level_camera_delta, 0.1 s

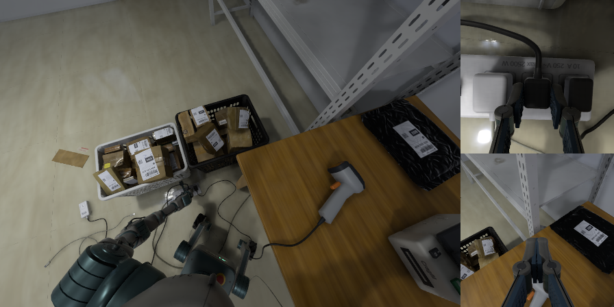R 365 151 61, 24 46 85, 96 1 -28, 0. L -311 1180 149, -14 92 36, 92 -1 39, 29. Base. Head 26 69. Camera 1241, 0 93 36, 100 0 0

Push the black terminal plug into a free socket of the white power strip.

R500500500500500500501 L500506500500500500471 B500500500
